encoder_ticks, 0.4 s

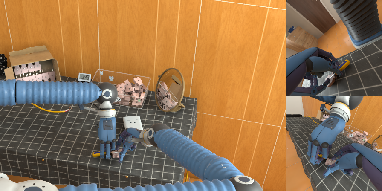R joints 88 69 -103 109 108 -26 2, 652 -294 643, -21 46 -86, 88 46 4, 27, tips 16 11 144, 15 72 142, 6 34 82, -8 24 71. L joints 84 1 -89 70 112 -86 -93, 650 -235 635, 0 0 -100, 94 35 0, 11, tips 14 -27 145, 24 -54 142, 6 -52 142, -9 -36 58. Torso joints 218. Camera -521 -616 1936, 76 15 -64, 22 -97 3
3052,2835,879,3289,3281,1753,2073,27,16,11,144,15,72,142,6,34,82,-8,24,71,2999,2064,1032,2850,3318,1073,992,11,14,-27,145,24,-54,142,6,-52,142,-9,-36,58,218

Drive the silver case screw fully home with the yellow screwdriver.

3052,2835,879,3289,3281,1753,2073,28,15,10,144,15,72,142,6,35,82,-8,24,71,2999,2062,1031,2856,3317,1075,1007,0,18,-55,142,20,-36,133,5,-44,138,-9,-35,58,218
